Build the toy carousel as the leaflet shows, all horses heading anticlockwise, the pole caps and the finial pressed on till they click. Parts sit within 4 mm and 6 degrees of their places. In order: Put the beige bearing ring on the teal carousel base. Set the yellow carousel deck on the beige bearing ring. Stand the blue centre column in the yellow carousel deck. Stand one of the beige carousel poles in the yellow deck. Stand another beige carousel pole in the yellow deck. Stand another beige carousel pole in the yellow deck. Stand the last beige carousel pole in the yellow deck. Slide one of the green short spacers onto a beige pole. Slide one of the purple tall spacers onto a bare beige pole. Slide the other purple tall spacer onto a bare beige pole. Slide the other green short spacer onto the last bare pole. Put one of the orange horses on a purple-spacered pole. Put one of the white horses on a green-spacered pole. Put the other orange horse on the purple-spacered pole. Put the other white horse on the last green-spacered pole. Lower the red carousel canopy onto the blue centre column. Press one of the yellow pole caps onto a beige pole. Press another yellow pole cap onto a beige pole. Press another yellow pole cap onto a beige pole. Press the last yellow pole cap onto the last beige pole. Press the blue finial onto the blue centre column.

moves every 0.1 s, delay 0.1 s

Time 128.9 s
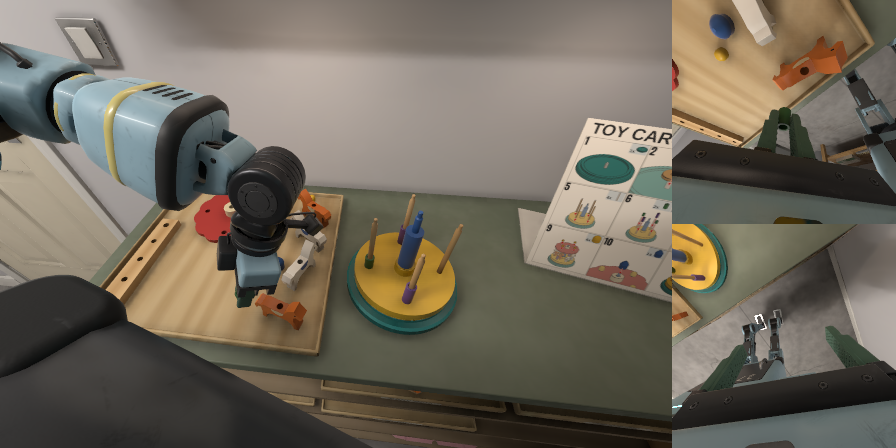C546 R576534250500600499592500460110e631515210 L467594305466594490526499404016e414518320 E523546

L554476513500527496500e546485506
L558477514500528495500e547487503
L557478513500528496500
L558477513501529497500
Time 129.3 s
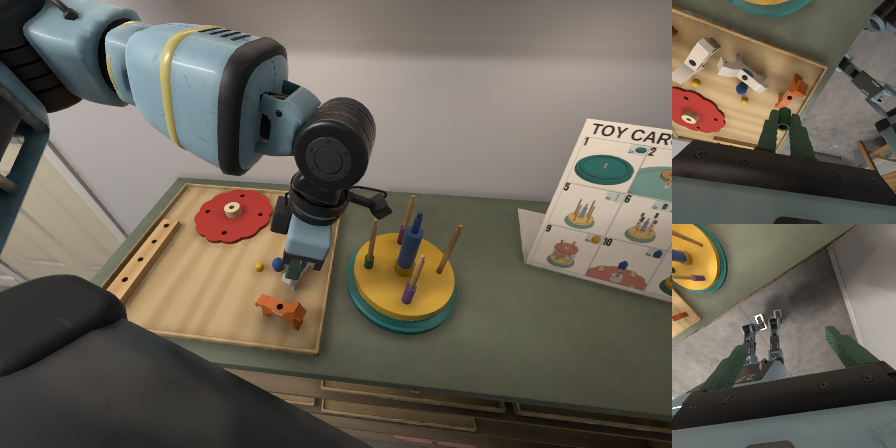C546 R576534250500600499592500460110e631516210 L490583310470595502487498401016e435512321 E523546

L559477514502530498500
L558478514502529499500e548493492
L557479514503528500500e547491488
L558478514504529501500
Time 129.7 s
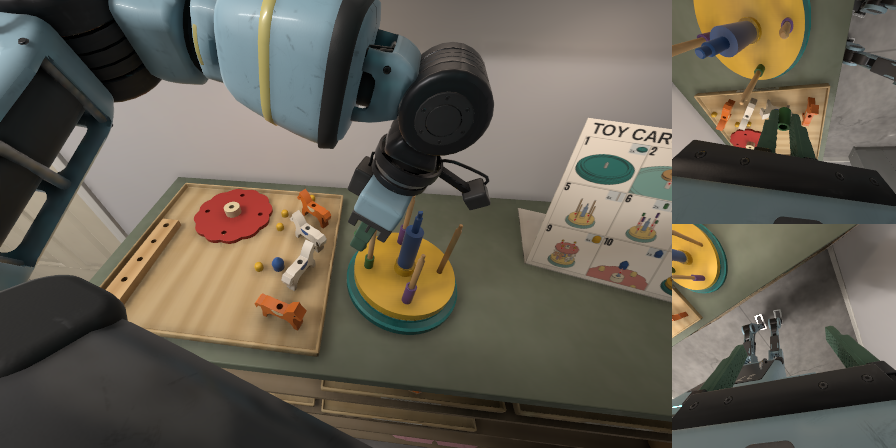C546 R576534250500600499592500460110e631515210 L516573316476596515446499416016e456509318 E523546

L558477514504529502500
L556480514504528503500
L550488512504525503500
L540499510503520503500e531506485
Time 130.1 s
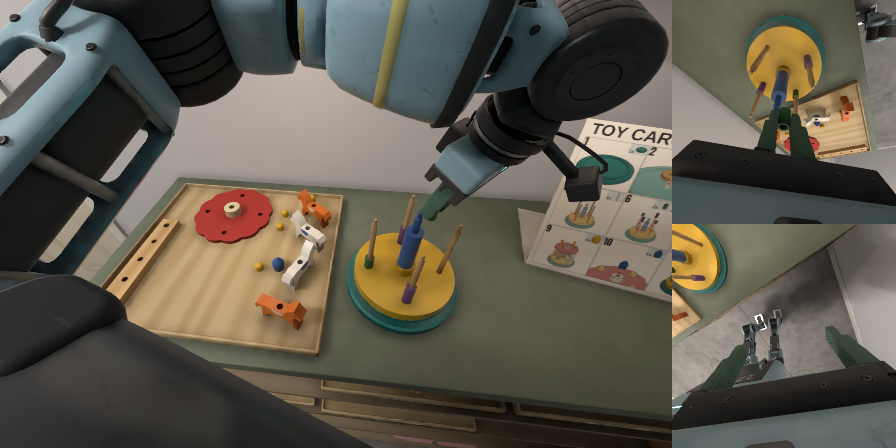C546 R576534250500600499592500460110e631516210 L540565321481594528416500446016e475510311 E523546

L526511507503513502500e520508491
L514519505502507501500e512510497
L506520504501503500500e504509501
L502515502
